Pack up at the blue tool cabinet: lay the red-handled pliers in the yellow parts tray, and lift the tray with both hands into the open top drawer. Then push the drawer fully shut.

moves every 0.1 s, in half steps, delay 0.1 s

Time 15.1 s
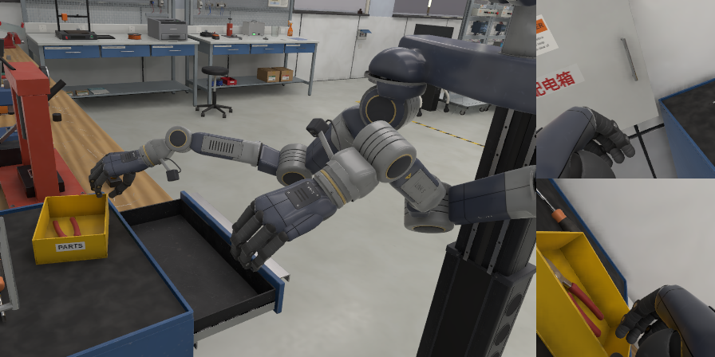C524 R408634507452587513421465450017t515531624i521563625m504565625r488566622l472568609e529609515 L503592391461591515576523560024t515473624i521434625m504433625r488432622l473430609e589596443

Ri500504501
hold
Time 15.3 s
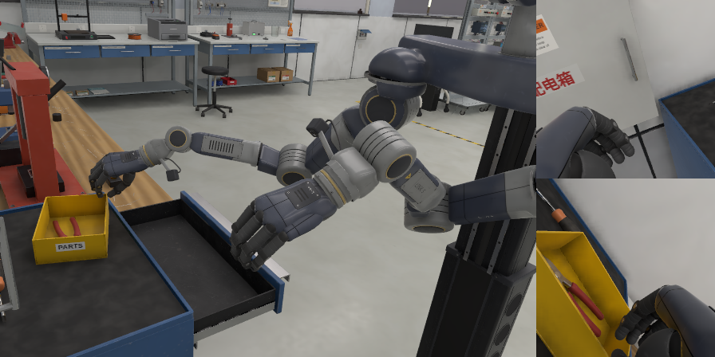C524 R408634507452587513421465450011t516536622i521560624m504564624r488566622l472568609e529609515 L503592391461591515576523560025t515473624i521433625m504433625r488432622l473430609e589596443

L506496499
hold
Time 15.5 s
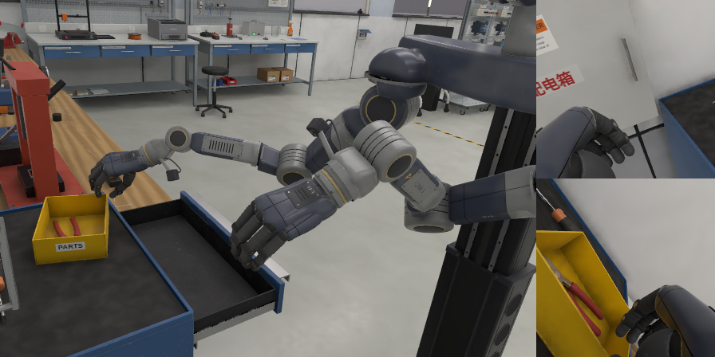C524 R408634507452587513421465450020t515529624i521565625m504565625r488566622l472568609e529609515 L503592391461591515576523560026t515473624i521433625m504433625r488432622l473430609e589596443

hold
hold
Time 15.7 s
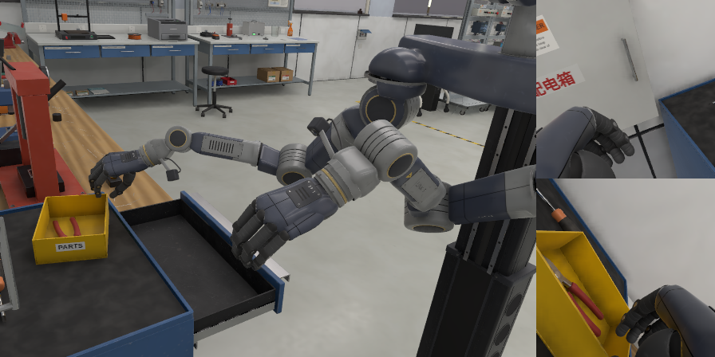C524 R408634507452587513421465450021t515529624i521565626m504566625r488566622l472568609e529609515 L503592391461591515576523560026t515473624i521432625m504433625r488432622l473430609e589596443

R504506500m500499501r500499500
R504518500
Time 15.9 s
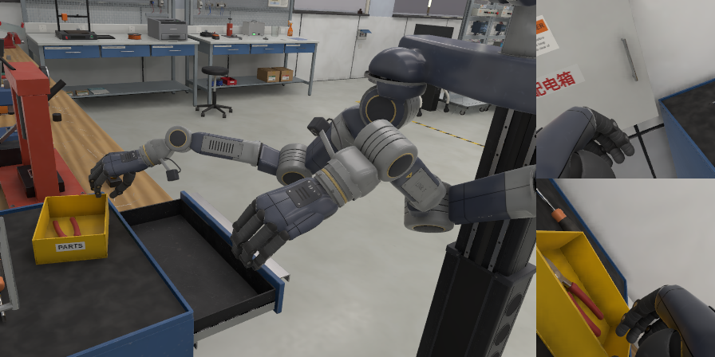C524 R408634507452587514421465450021t515529624i521565626m504566625r488566622l472568609e529609515 L503592391461591515576523560026t515473624i521432625m504433625r488432622l473430609e589596443

R504532500m500499500
R504540500
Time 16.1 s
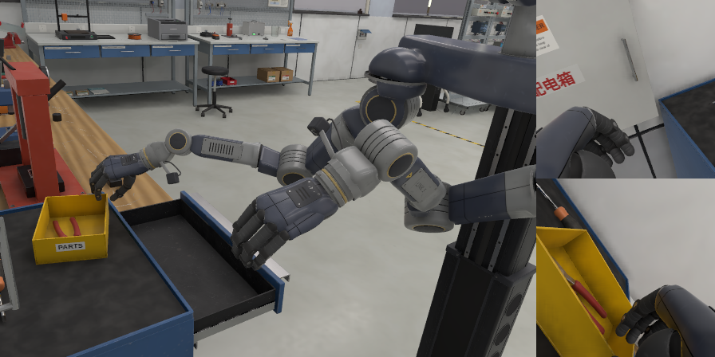C524 R408637507452587513421465450021t515529624i521565626m504565626r488565622l472568609e529610514 L503592391461591515576523560026t515473624i521432625m504433625r488432622l473430609e589596443

R504534498
R504522498500500500500t500504500i500495500m500496500r500495500l500496500
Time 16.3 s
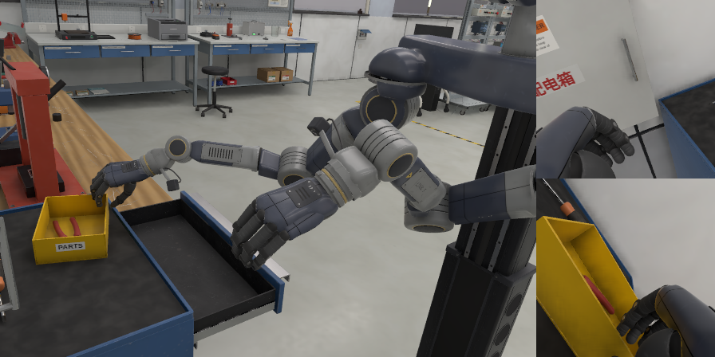C524 R408642507453587513421465450021t515529624i521565626m504565625r488565622l472568609e529610513 L503592391461591515576523560026t515473624i521432625m504433625r488432622l473430609e589596443

R504510500t500505500i500494500r500494500l500495500
R504502500t500505500i500494500m500495500r500494500l500495500
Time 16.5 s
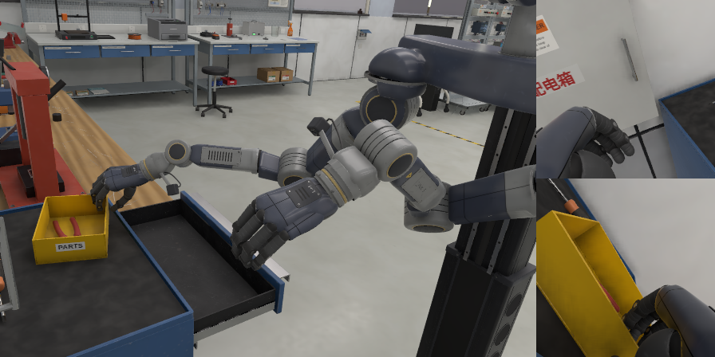C524 R408644507453587513421465450018t515530625i521563626m504563625r488563622l472566609e529611513 L503592391461591515576523560026t515473624i521432625m504433625r488432622l473430609e589596443

R504500500t500505500i500494500m500495500r500494500l500495500
Rt500505500i500494500m500495500r500494500l500495500
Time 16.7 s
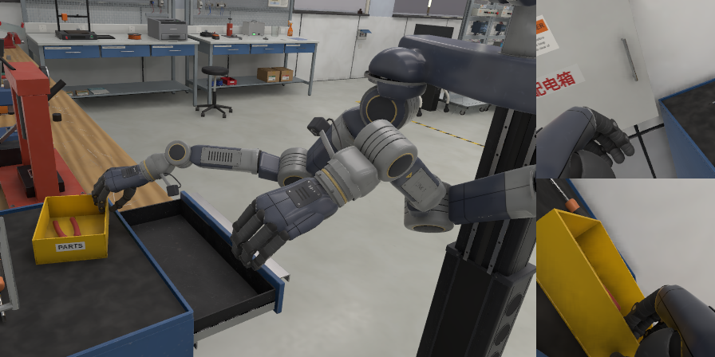C524 R408645507453587513421465450011t515533625i521559626m504560625r488559622l472563609e529611513 L503592391461591515576523560026t515473624i521432625m504433625r488432622l473430609e589596443

R502500500t500505500i500494500m500495500r500494500l500495500
R502500500t499505500i500498500m500495500r500495500l500495500
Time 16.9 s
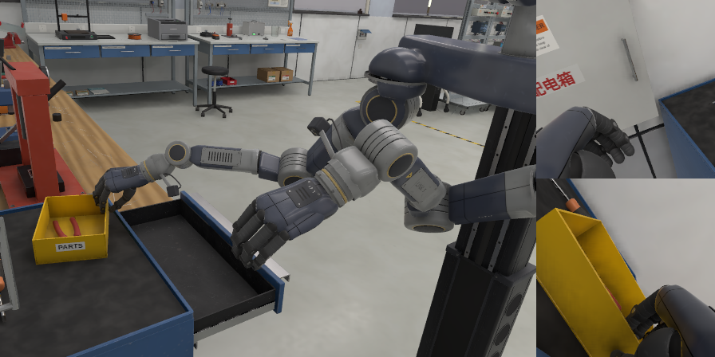C524 R408645507453587513421465450005t516536625i521556626m504557625r487555622l472559609e529611513 L503592391461591515576523560026t515473624i521432625m504433625r488432622l473430609e589596443

R504500500t499500500i500499499m500495500l500495500
Rt500507498i499493498m500499499r500495500l501493500
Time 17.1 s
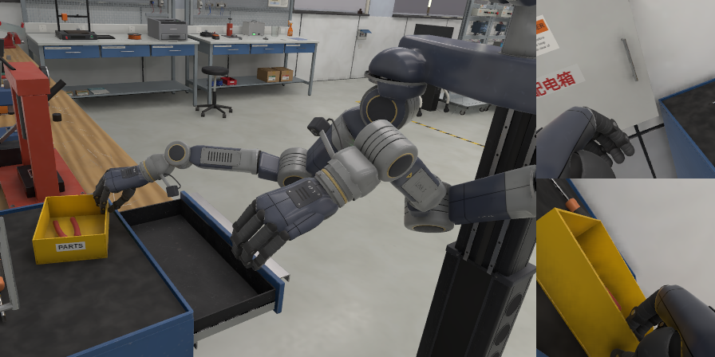C524 R408645507453587513421465450003t515537625i521556626m504554625r487552622l472557609e529611512 L503592391461591515576523560026t515473624i521432625m504433625r488432622l473430609e589596443

Rt502520492i499486495m500497498
Rt504532485i498480492m500494496r501494497
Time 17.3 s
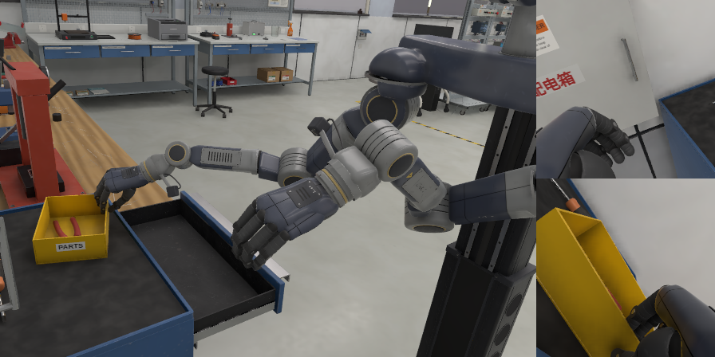C524 R408645507453587513421465450001t515538625i521555626m504553625r487551623l472553609e529611512 L503592391461591515576523560026t515473624i521432625m504433625r488432622l473430609e589596443

R506500497t505536481i498479490m500493496r501493497 L502500500t500499500i500501501m500501500r500501500l500501500
R511500489500496500500m500493496l500498499 L500504502494506501500t500495499i500501500
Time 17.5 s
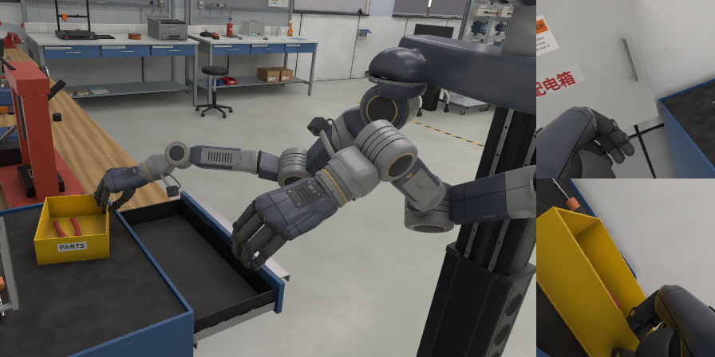C524 R408645507453587514421465450000t516539624i523552626m504552624r487550622l473551609e529611512 L503592391461591515576523560026t515473624i521432625m504433625r488432622l473430609e589596443

R515500476500492500500i495481491 L495508507488512501500t500499500i500501500
R525500459500486498500r502492496l501498499e512508503 L490514513480520502500
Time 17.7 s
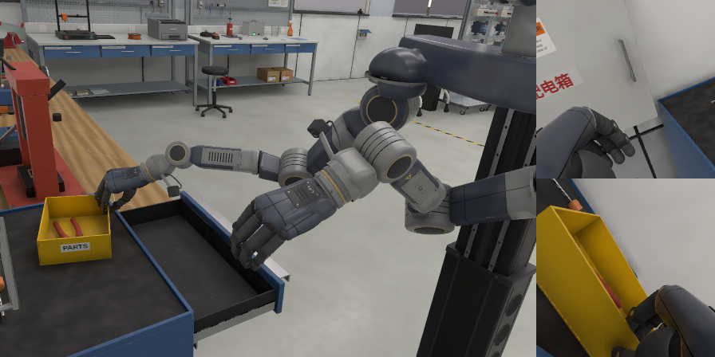C524 R409645506453587513421466449000t516539624i523552625m504552624r487550623l472550609e530611512 L502593392461591513578525557023t515471624i521433625m504433625r488433622l473431609e589597443

R534500446502480498500e517512504 L484520518474528505500
R539500439500478500500e520516498 L482522518470532506500
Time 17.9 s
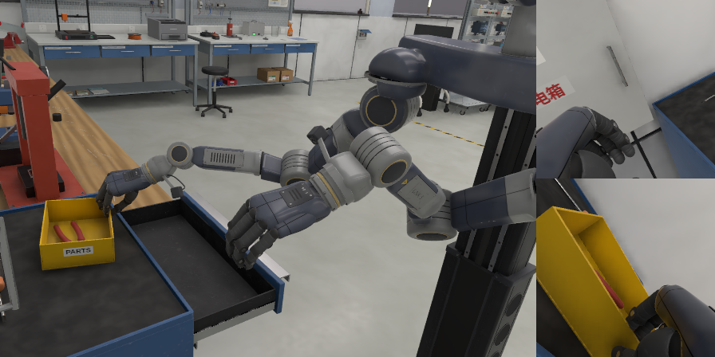C524 R412645501454588511424467444000t516539624i522553626m503551624r487549622l472550609e531612513 L500595393461592509583530548023t515472624i521434625m504433625r488433622l473431609e590600441

R539500437498478500500 L482522518470532506500t500501500
R539500437500478500500 L482522520470530506500
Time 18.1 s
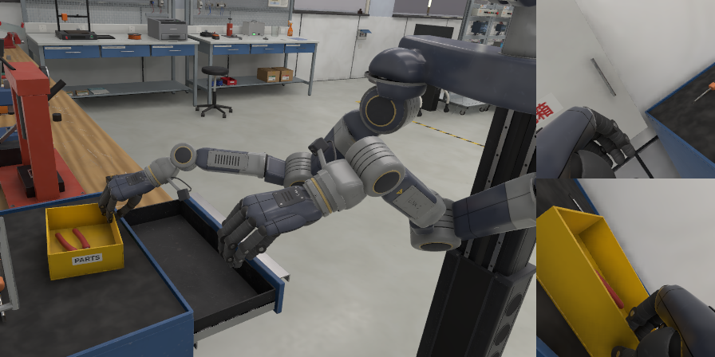C524 R416645494453588507429467438000t516539624i522553626m503551624r487549622l473550609e533614513 L498597395460592503587537533023t515472624i521434625m504433625r488433622l473431609e592604439

R539500437500478500500 L482522520470530506500
R539500437498480500500 L482522520470532506500
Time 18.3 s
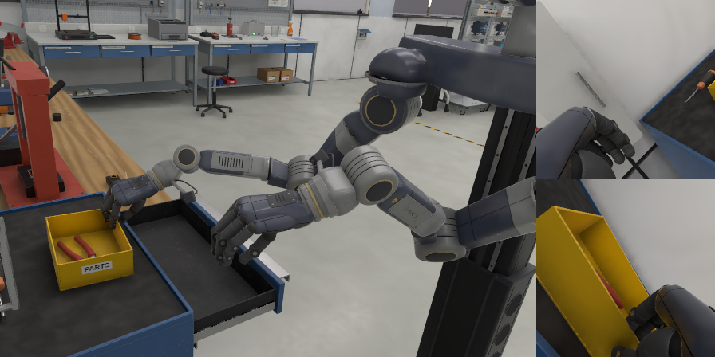C524 R420645488453588504434468432000t516539624i522553626m503551624r487549622l473550609e535615512 L496600397458591497589541518024t515473624i521434625m504433625r488433622l473431609e593607436

R537500437498480500500 L482524518470532506500
R536500435498478502500 L482524518470532506500
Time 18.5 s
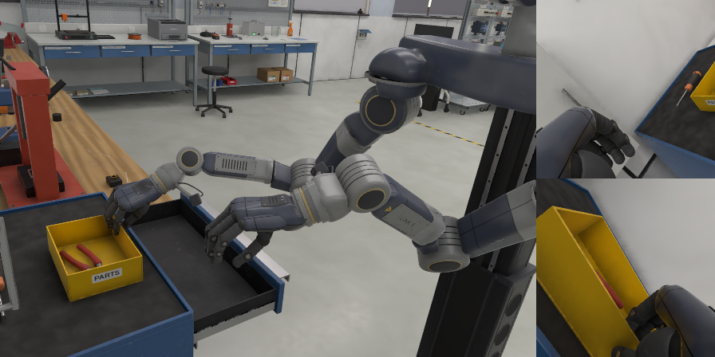C524 R423645481453589501439468428000t516539624i522553626m503551624r487549622l473550609e537617511 L493602399456590492590544502024t515473624i521434625m504433625r488433622l473431609e594611433

R538500435496478502500 L482524520470532506500
R539500437496478502500 L482524520470532506500e501514478
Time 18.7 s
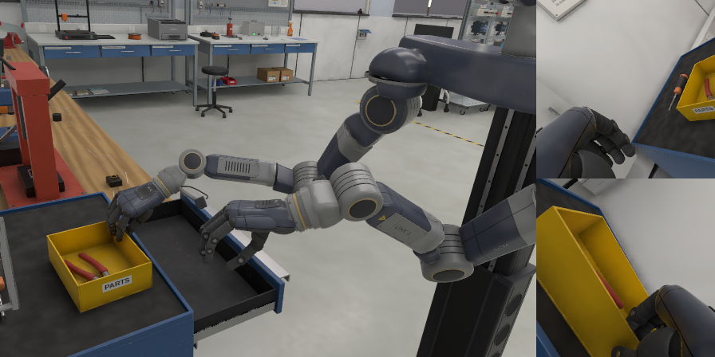C524 R427645474453588497445468423000t516539624i522553626m503551624r487549622l473550609e538618510 L491605401454588487588545485024t515473624i521434625m504434625r488433622l473431609e595613429

R535500439497480504500 L482522518470530506500
R528500452496484502500e508506497 L482522518470530506500
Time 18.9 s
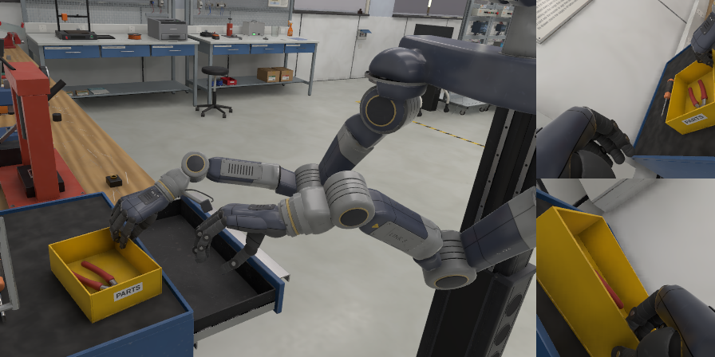C524 R431645468453588493451467419000t516539624i522553626m503551624r487549622l473550609e540620509 L488608404450585483585543470024t515473624i521434625m504434625r488433622l473431609e596615427

R520500467496490502500 L484524518470532506500
R510500485 L484524518470532506500
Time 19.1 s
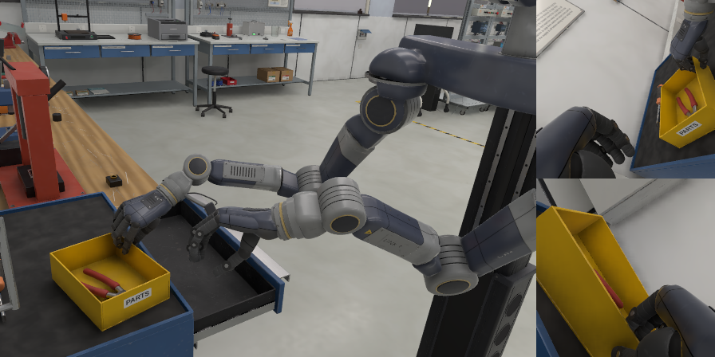C524 R433645463453588490455466417000t516539624i522553626m503551624r487549622l473550609e541621508 L486610405447582479580540455024t515473624i521434625m504434625r488433622l473431609e595617424

L482524518470532506500
R503500496498498500500 L482524518472532505500
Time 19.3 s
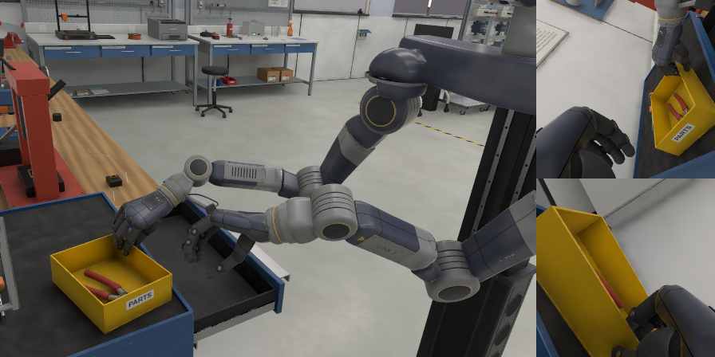C524 R434645462453587489456466417000t516539624i522552626m503551624r487550622l473550609e541621508 L483613407442578477572536441024t515473624i521434625m504434625r488433622l473431609e595618421

L480524519472530505500
L474526517474526505500
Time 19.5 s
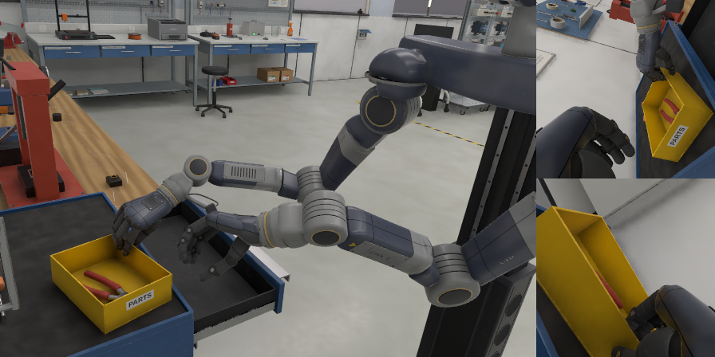C524 R434645462453588489456466417000t516539624i522552626m503551624r487549622l473550609e541621508 L481616409438575476564530429024t515473624i521434625m504434625r488433622l473431609e594618418

L468526518478522505500
Rt504534482i497480490m501494497r502492496l500499500 L462528519484518502500e473480497
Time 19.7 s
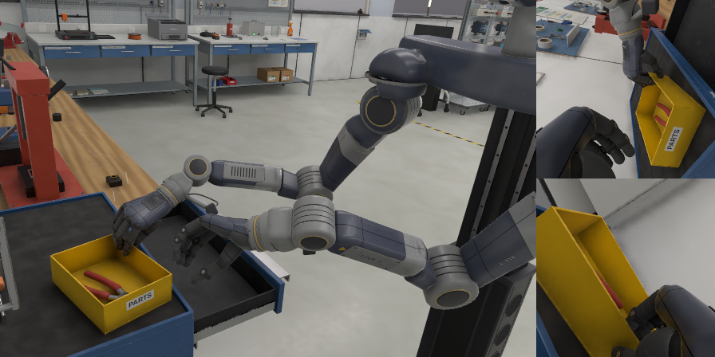C524 R434645462453588489456466417000t516539624i522552626m503551624r487549622l473550609e541621508 L477619411435571475556523421024t515473624i521434625m504434625r488433622l473431609e592618417

L454530520488512501500
L446532521494508503500
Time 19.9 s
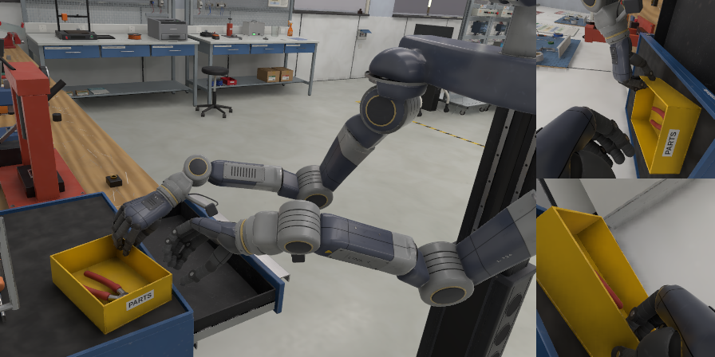C524 R434645462453588489456466417000t515539624i521552625m504552624r487550622l472550609e541621508 L472622414433570475551519416024t515473624i521434625m504434625r488433622l473431609e589616416

L440534521496504502500
L436534522
